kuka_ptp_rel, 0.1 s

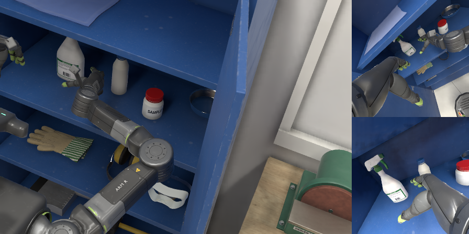R joints 106 22 -94 96 -144 51 -36, 596 78 128, 41 80 -45, 91 -40 11, 96, tips 15 -12 123, 21 106 124, 4 106 125, -13 107 122, -28 104 102. L joints 135 39 -68 102 101 -114 66, 335 159 281, 0 0 -100, -100 0 0, 96, tips 15 12 123, 21 -106 124, 4 -106 125, -13 -107 122, -28 -104 102. Torso joints 333. Camera -614 -611 1174, 74 20 -64, 38 -91 15

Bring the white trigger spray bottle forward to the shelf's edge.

R: PTP_REL {A1 -3.73, A2 -2.18, A3 1.49, A4 -5.00, A5 -4.87, A6 -3.87, A7 3.47}
